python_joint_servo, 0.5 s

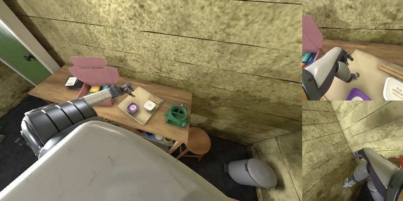R joints -35 7 65 138 74 -41 32, 327 -483 397, 87 32 -36, 44 -83 33, 96, tips 15 -12 123, 21 106 124, 4 106 125, -13 107 122, -28 104 102. L joints -24 56 1 102 20 -34 89, 462 477 104, 38 -33 -87, -66 -75 0, 31, tips 15 -15 124, 15 -78 125, 6 -44 74, -10 -40 66, -21 -39 59. Torso joints 902. Base. Head 36 54. Camera 109 42 753, 47 34 -81, 58 -81 0
right.servo_j([-0.608, 0.130, 1.132, 2.404, 1.300, -0.720, 0.561])
right.gripper.move(0.096)
right.move_thumb(0.015, -0.012, 0.123)
right.move_index(0.021, 0.106, 0.124)
right.move_middle(0.004, 0.106, 0.125)
right.move_ring(-0.013, 0.107, 0.122)
right.move_little(-0.028, 0.104, 0.102)
left.servo_j([-0.425, 0.969, 0.016, 1.775, 0.345, -0.596, 1.559])
left.gripper.move(0.031)
left.move_thumb(0.015, -0.015, 0.124)
left.move_index(0.015, -0.078, 0.125)
left.move_middle(0.006, -0.044, 0.074)
left.move_ring(-0.010, -0.040, 0.066)
left.move_little(-0.021, -0.039, 0.059)
torso.move(0.902)
base.move(0.000, 0.000, 0.000)
head.move(0.620, 0.951)

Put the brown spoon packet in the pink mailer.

right.servo_j([-0.608, 0.129, 1.132, 2.403, 1.302, -0.719, 0.558])
left.servo_j([0.138, 1.142, -0.648, 1.599, 0.963, -0.333, 0.917])
left.gripper.move(0.030)
left.move_thumb(0.015, -0.016, 0.124)
left.move_middle(0.006, -0.043, 0.074)
left.move_ring(-0.010, -0.040, 0.065)
left.move_little(-0.021, -0.039, 0.060)
